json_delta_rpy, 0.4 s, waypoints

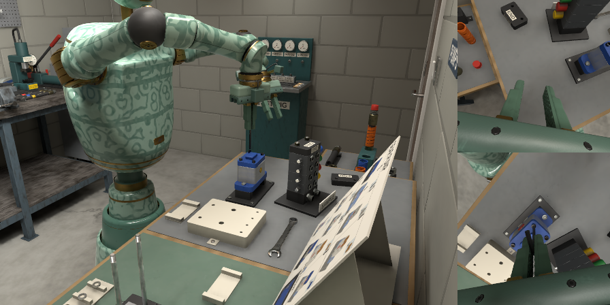R 514 -43 200, 0 1 -100, 53 85 1, 5. L 516 174 176, 48 -32 -82, -54 -84 0, 30. Base. Camera 908 -1000 506, -41 84 -35, 90 43 0

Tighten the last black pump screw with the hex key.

{"right": {"position": {"x": -0.6, "y": -3.4, "z": 1.2}, "rotation": {"roll": -0.3, "pitch": -0.3, "yaw": 49.0}, "grip": 0.00}, "left": {"position": {"x": 0.1, "y": -0.1, "z": -0.2}}, "base": {"forward": -0.1, "left": -0.1, "turn_left": 0.0}}
